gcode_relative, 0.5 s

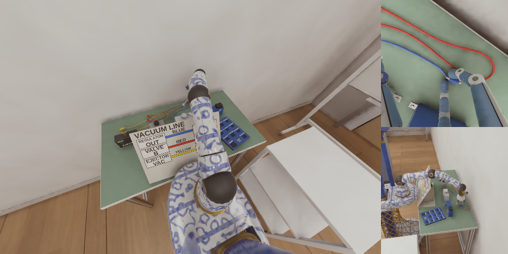R 663 -184 20, 2 6 -100, 2 -100 -6, 85, tips 0 -116 123, 15 9 147, -15 8 147. Base. Head -22 54. Camera 8 123 718, 55 -22 -81, -37 -93 0

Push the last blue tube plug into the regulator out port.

G91 G1 X0.5 Y0.5 Z-2.1 A0.0 B0.0 C0.0 S84.5
